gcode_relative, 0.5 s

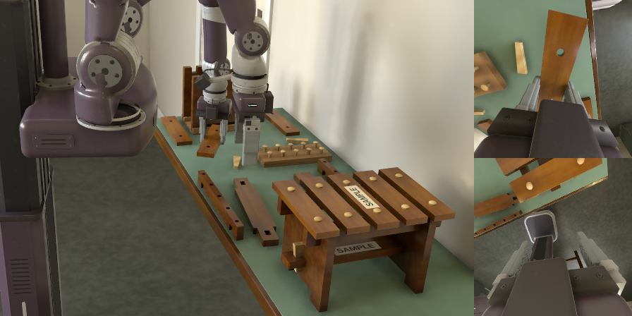R 320 -215 317, 0 1 -100, 0 -100 -1, 94. L 331 415 66, -1 0 -100, -95 30 1, 49. Base. Camera 114 -1382 842, 15 90 -42, 99 -14 5

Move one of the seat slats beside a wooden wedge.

T2 G91 G1 X-0.2 Y-0.2 Z-34.9 A0.0 B0.0 C0.0 S39.2
